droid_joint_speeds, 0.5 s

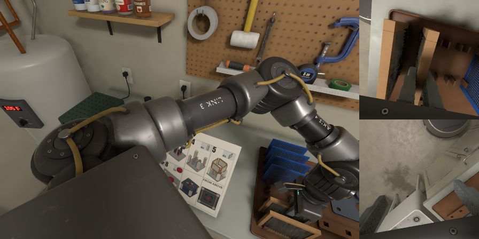R joints 147 62 -126 139 -82 28 161, 344 -390 1239, 0 0 -100, 0 100 0, 110. L joints 94 -3 -119 83 -61 8 117, 513 11 993, 0 0 -100, 86 50 0, 12. Torso joints 886. Base. Head 54 43. Camera 99 67 1587, 43 59 -68, 81 -59 0

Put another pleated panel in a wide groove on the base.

[0.00, 0.00, 0.00, 0.01, 0.00, 0.00, 0.00, 0.00, 0.15, 0.03, 0.05, 0.11, -0.05, 0.10, 0.06, 1.00, 0.002, 0.000, 0.000, 0.000, 0.00, 0.00]
